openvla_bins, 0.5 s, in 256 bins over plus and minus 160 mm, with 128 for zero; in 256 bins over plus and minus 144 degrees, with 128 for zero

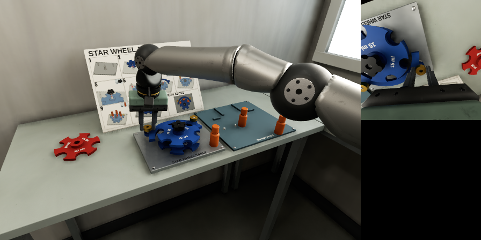R -106 20 679, -11 80 59, -97 4 -24, 27. Base. Camera 422, 0 -86 -51

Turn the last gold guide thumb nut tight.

128 129 128 125 149 143 1 128 128 128
